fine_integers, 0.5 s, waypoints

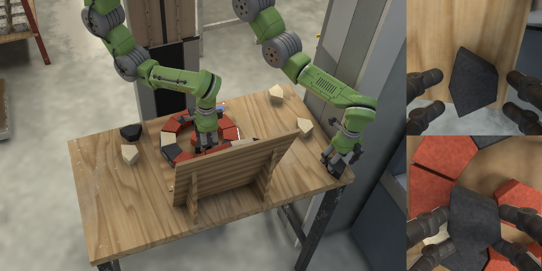R 386 5 80, 0 0 -100, -100 9 0, 43, tips 19 -29 146, 18 30 146, -18 25 145, -18 -26 146. L 593 396 49, 0 0 -100, -12 99 0, 61, tips 18 39 147, 18 -39 147, -18 -39 147, -18 38 146. Base. Camera 1208 -290 1161, -60 21 -77, 33 94 0
38572,487,7983,21209,-23138,20,4332,1875,-2932,14616,1842,3000,14638,-1842,2508,14537,-1842,-2584,14580,59273,39608,4860,1881,-31358,4,6134,1842,3881,14667,1842,-3854,14669,-1842,-3851,14660,-1842,3845,14648,0,0,0

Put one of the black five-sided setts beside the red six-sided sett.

38576,454,5895,21141,-23192,31,2885,1792,-880,13986,1842,-195,13441,-1842,179,13738,-1842,-124,13684,59295,39654,3597,1911,-31374,-22,6198,1842,3929,14667,1842,-3916,14673,-1842,-3912,14663,-1842,3911,14652,5,1,0
